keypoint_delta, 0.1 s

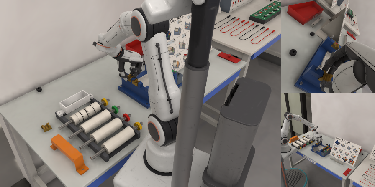R -59 859 1213, 3 100 0, 72 -3 70, 25, tips 22 44 176, 34 90 177, 9 91 177, -15 61 79, -32 60 72. Base. Camera 1762, 0 63 78, 100 0 0

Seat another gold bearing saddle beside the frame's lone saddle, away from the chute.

R500502500497501498504500504t500499500i500501500m500500500r500500500l501499500 B500500500
